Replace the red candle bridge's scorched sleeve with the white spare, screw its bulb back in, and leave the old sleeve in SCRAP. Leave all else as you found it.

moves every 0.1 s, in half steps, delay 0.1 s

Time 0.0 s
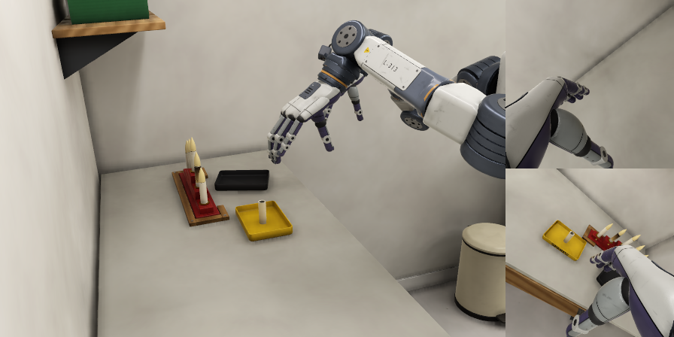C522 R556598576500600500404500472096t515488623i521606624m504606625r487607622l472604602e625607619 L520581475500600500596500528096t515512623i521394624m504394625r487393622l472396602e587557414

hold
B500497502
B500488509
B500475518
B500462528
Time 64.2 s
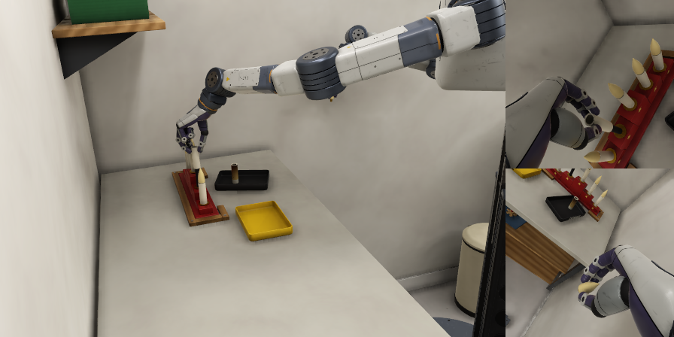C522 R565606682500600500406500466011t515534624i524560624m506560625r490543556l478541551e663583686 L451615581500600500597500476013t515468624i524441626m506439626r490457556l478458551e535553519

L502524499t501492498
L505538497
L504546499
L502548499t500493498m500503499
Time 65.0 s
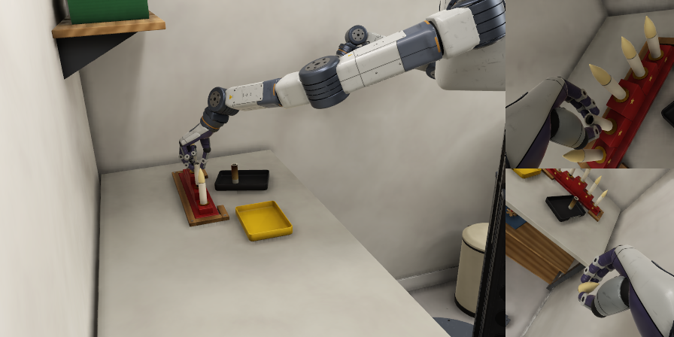C522 R565606683500600500406500466011t515534624i524560624m506560625r490543556l478541551e663583686 L452629581500600500597500476013t515468624i524441626m506439626r490457557l478459552e537559523

Lt500492498i499505498m500505498
Lt501489497i499507498m500506498l500499499
Lt500492498i499505498m500505498r500500499
Lt500492498
Lt500494499i499504499m500504499
Lt500498500i500501500m500501500
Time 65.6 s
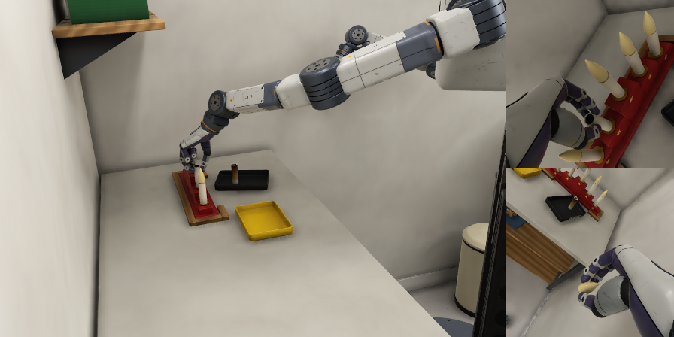C522 R565606683500600500406500466011t515534624i524560624m506560625r490543556l478541551e663583686 L452630581500600500597500476014t515468625i524440626m506439626r490457556l478458551e538560524

Lt500501500i500499500m500499500r500500501
Lt500503500i500497500m500497500
L500498500t500505500i500495500m500495500
L500482500t500509499i500489499m500490499r500501502l500500503
L499460502t500506500m500493500r500503504l501502505
L500438500i499495500m500496500r500502506l501503504e485468471
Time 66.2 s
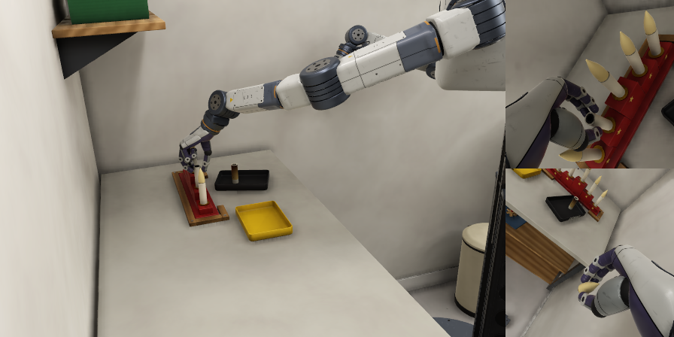C522 R565606682500600500406500466011t515534624i524560624m506560625r490543556l478541551e663583686 L452629581500600500597500476024t515473624i524434625m506433626r490458557l478458552e538560524

L500430500r500500504l501502504
L500434500r500500504l500500503
L500446500i500501500r500500502l500500503
L500466500r500500502
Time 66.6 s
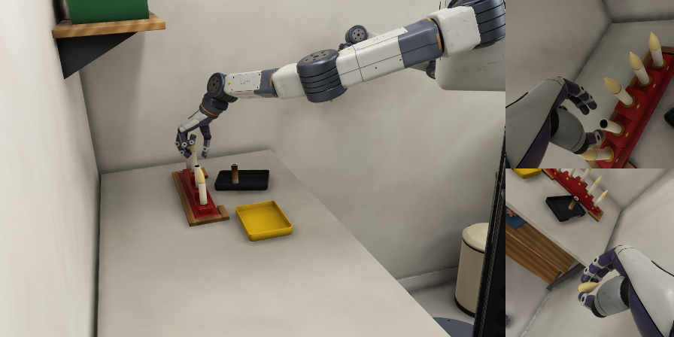C522 R565606682500600500406500466011t515534624i524560624m506560625r490543556l478541551e663583686 L452617581499600500597500476033t515477625i523429625m506429626r490460563l479460557e535554518

Lr500500502
Ll500500501
hold
hold
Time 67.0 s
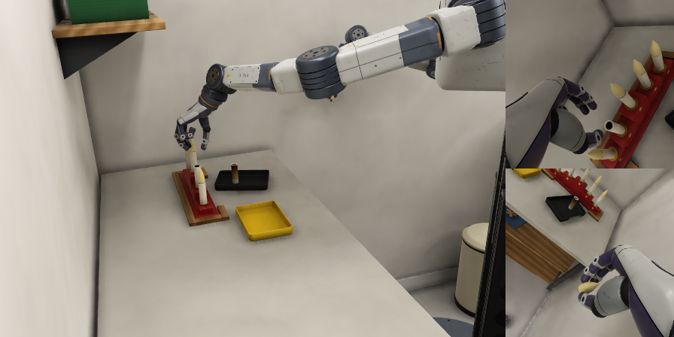C522 R565606682500600500406500466011t515534624i524560624m506560625r490543556l478541551e663583686 L452613581500600500597500476032t515477625i524430625m506429626r490460566l478461559e535552517

B500500503
B500500509
B500500520
B500500531
B500500541
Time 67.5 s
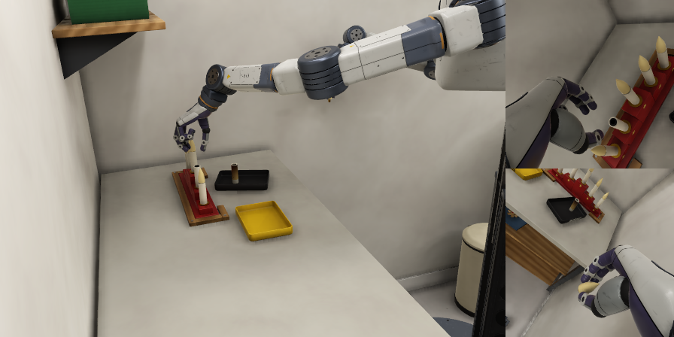C522 R562606681500600500407500464011t515534624i524560624m506560625r490543556l478541551e660583686 L452613576500600500598500478032t515477625i524430625m506429626r490460566l478461560e536552514

B500500550
B500500559
B500500567
B500500574
